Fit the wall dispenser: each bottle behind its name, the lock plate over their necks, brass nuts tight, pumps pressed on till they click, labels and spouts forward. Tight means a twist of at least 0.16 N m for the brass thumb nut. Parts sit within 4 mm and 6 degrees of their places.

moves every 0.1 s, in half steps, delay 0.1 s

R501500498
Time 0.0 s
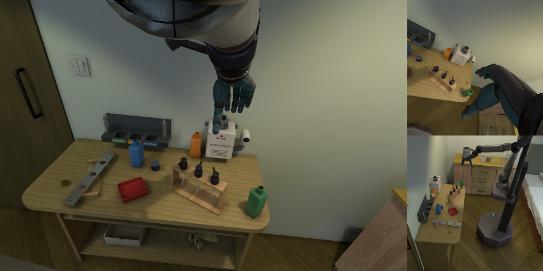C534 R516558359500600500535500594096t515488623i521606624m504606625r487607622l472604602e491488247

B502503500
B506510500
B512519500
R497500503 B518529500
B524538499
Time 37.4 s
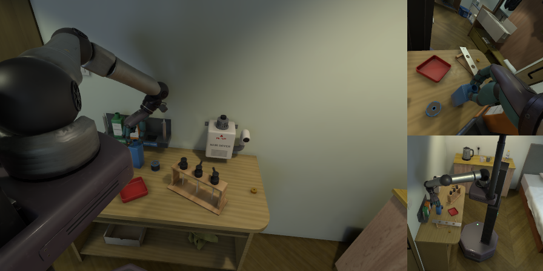C534 R437634433497599488417491446017t515531625i524563626m506562626r490540566l478539560e411536405

Rt500507498i499499499m500496498
Rt501518495i498495498m500492497r500500498l501501498
Rt502521493i498493497m499490496r500500497
R499490498r500500497l501500497
R499478498i499491497r500500497l501500497
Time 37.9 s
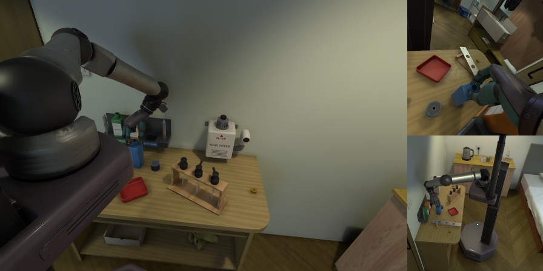C534 R437634433497599488416491446014t515534624i523563625m506562625r490540564l479539558e411536405

R501460497500506500500m500490496r500500497
R501444497500516500500t501517494r500500497l500500498
R503436497500534500500r500500497l500500498
R504438499500554500500t501520493i498490497m500489496l500500498
R508442500500570500500t502523492i498489497m500488495r500501497l500501498
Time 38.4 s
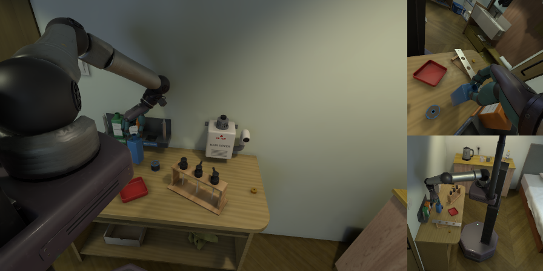C534 R437624434495599489409491459014t515533624i524562625m506562625r491540559l479539554e410528404

R510446499500580500500t502525490i498488496m500487494l500501498
R515448500500582500500e503438491
R516450499500582500500r499501499l500501499
R520452502500582500500l500501499
R523452501500582500500
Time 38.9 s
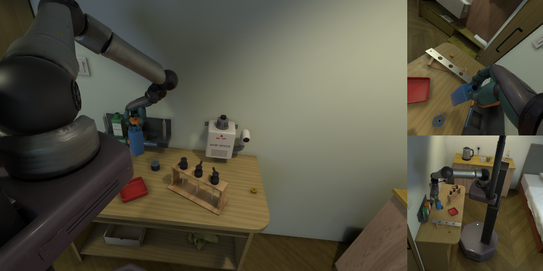C534 R439614434490599493401491513013t515534624i524562625m507561625r490541557l478541552e411515402

R524454503500582500500r500501499l500501499
R526456504502582499500e490444476
R525460507502582499500e483448474
R522464510500582500500e478452471
R521468514500582500500e473454468
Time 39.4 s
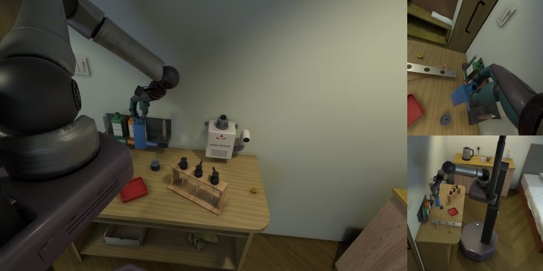C534 R444606436488599499424491565013t515534624i524562625m507561625r490542556l478542551e409503397

R518476517500582500500e468460466
R517482522502582499500e464468465
R514488525502582499500e457472463
R511496530502582499500e453478462
R508502533500582500500e451486463
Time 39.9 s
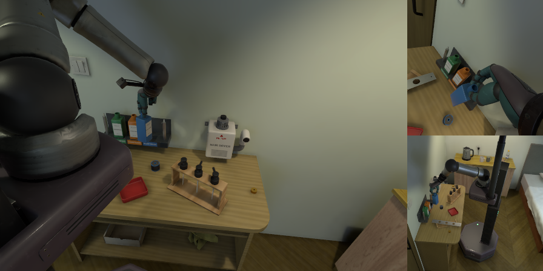C534 R447603442490599506471491595013t515534624i524562625m507561625r490542556l478542551e402496391

R505508538500584500500e449492463
R502512541500584500500e450498465
R501514544500582500500e453502469
R501516544501582497500e461504474
R502516546501582497500e473504481
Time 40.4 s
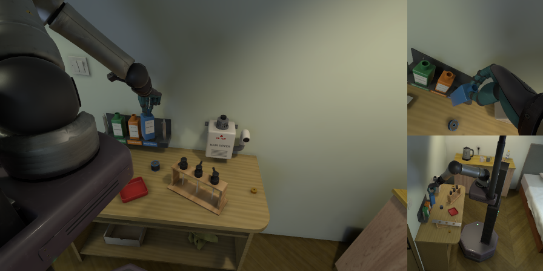C534 R448606451495599511534491594013t515534624i524562625m507561625r490542556l478542551e393495384

R501516544501580497500e489500491
R500514540500572500500
R499512532500558500500
R500508521500542500500
hold
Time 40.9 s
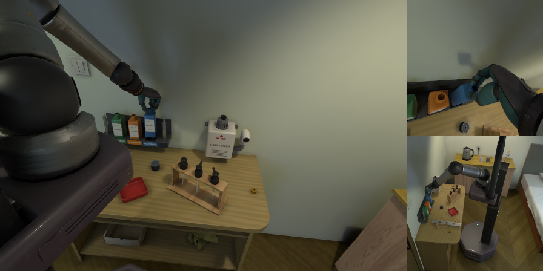C534 R449609458500599512568491573013t515534624i524562625m507561625r490542556l478542551e393495384

hold
R500498500
hold
hold
hold
R500504494499502498500
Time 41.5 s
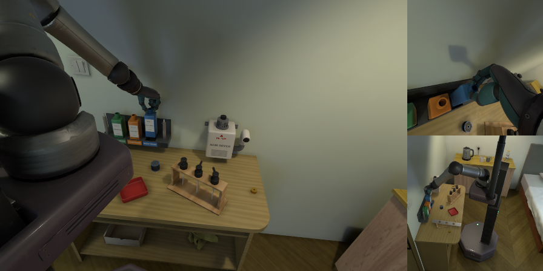C534 R448609459501599512571491569013t515534624i524562625m507561625r490542556l478542551e393496384

R500512492497502497500
R498520492
R498524492497502499500
R500528494
R501530496
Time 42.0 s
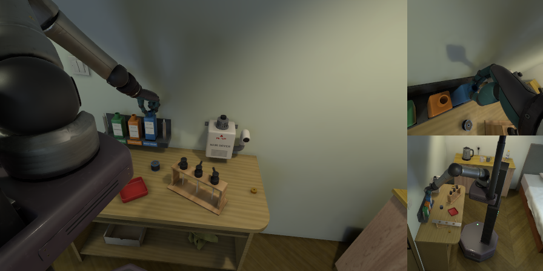C534 R448614458502599510572491569013t515534624i524562625m507561625r490542556l478542551e391499385

R501530497
R501528497
hold
R501508497
hold
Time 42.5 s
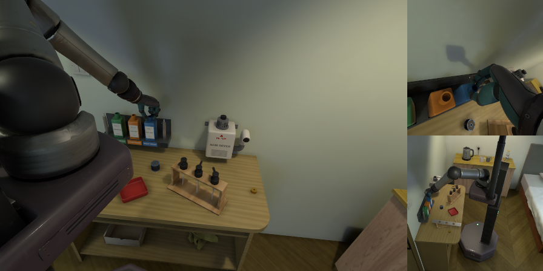C534 R448618458502599510572491569013t515534624i524562625m507561625r490542556l478542551e390504386

R501500497
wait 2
Rt501513496i499494498m499493497
R501498497t500499500i500499500m500499500
Rt500498500i500502500m500502500
Rt500496500i500504500m500504500
Rt500490500i500511500m500510500r500499502l500499501
Rm500510500r500497503l501497503
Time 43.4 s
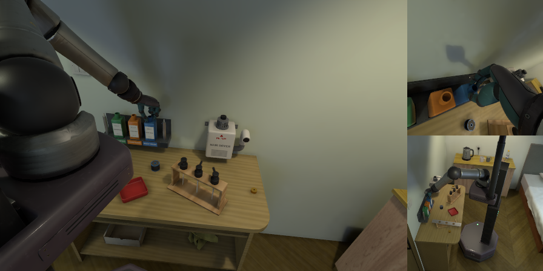C534 R448618458502599510572491569024t515528625i524567625m506567626r490542556l478542551e390504386

Rt500494500i500504500m500505500r500499506l500499504
Rr500500504l500499503
Rr500500503l501499505
Rr500500502
Rr500500502l501500504
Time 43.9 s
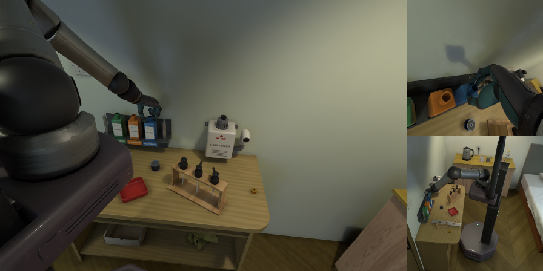C534 R448618458502599510572491569035t515522625i524571625m507572626r490540563l479539558e390504386

Rr500500502l500500502
Rr500500502
Rr500500502
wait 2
R499484498500504500500t500490500i500510500m500510500
R498468494500508500500
R487446485498518501500
